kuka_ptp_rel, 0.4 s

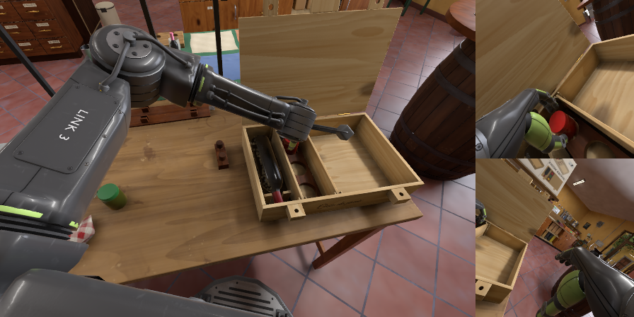R joints -29 63 58 124 76 -62 5, 405 -443 227, 41 4 -91, 90 11 41, 96, tips 15 -12 123, 21 106 124, 4 106 125, -13 107 122, -28 104 102. L joints 100 3 -115 89 48 -64 99, 549 -76 76, 17 -2 -98, -98 10 -18, 53, tips 16 -13 125, 24 -81 125, 6 -80 125, -10 -40 66, -21 -39 59. Torso joints 364. Base. Head 10 52. Camera 96 10 526, 60 11 -79, 17 -98 0

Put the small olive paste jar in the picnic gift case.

R: PTP_REL {A1 0.00, A2 0.04, A3 -0.05, A4 -0.04, A5 -0.01, A6 0.04, A7 0.01}
L: PTP_REL {A1 2.00, A2 0.84, A3 1.93, A4 0.72, A5 2.46, A6 -1.03, A7 -2.22}
